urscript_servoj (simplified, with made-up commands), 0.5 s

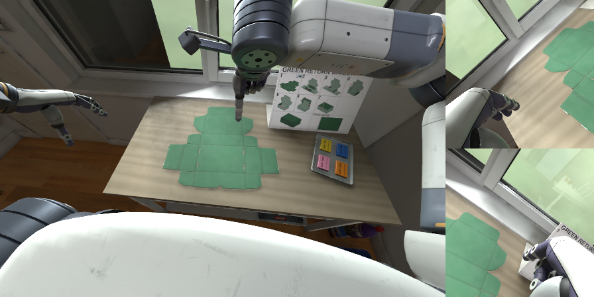R joints 103 18 -79 117 -110 103 -85, 451 19 1106, 0 0 -100, 100 0 0, 72, tips 15 -12 123, 15 106 124, 6 44 75, -10 40 66, -21 39 60. L joints -28 59 66 129 88 -96 7, 334 441 1052, -3 -8 -100, -99 15 2, 96, tips 15 12 123, 21 -106 124, 4 -106 125, -13 -107 122, -28 -104 102. Torso joints 678. Base. Head 10 57. Camera 119 12 1376, 54 9 -84, 17 -99 0
right: servoj([1.7914, 0.3087, -1.3817, 2.0408, -1.9146, 1.7942, -1.4870])
right: rq_move(64)
right: set_thumb([0.015, -0.012, 0.123])
right: set_index([0.015, 0.106, 0.124])
right: set_middle([0.006, 0.044, 0.075])
right: set_ring([-0.010, 0.040, 0.066])
right: set_little([-0.021, 0.039, 0.060])
left: servoj([-0.4922, 1.0334, 1.1449, 2.2569, 1.5294, -1.6707, 0.1252])
left: rq_move(0)
left: set_thumb([0.015, 0.012, 0.123])
left: set_index([0.021, -0.106, 0.124])
left: set_middle([0.004, -0.106, 0.125])
left: set_ring([-0.013, -0.107, 0.122])
left: set_little([-0.028, -0.104, 0.102])
set_torso([0.678])
set_base([0.000, 0.000, 0.0000])
set_head([0.1720, 0.9947])

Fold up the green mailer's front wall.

right: servoj([1.7896, 0.3096, -1.3828, 2.0411, -1.9161, 1.7926, -1.4870])
right: rq_move(65)
right: set_middle([0.006, 0.043, 0.075])
left: servoj([-0.2488, 0.9345, 0.7026, 2.1490, 1.4452, -1.5780, -0.1134])
set_base([0.000, 0.000, -0.0002])
set_head([0.1742, 0.9929])
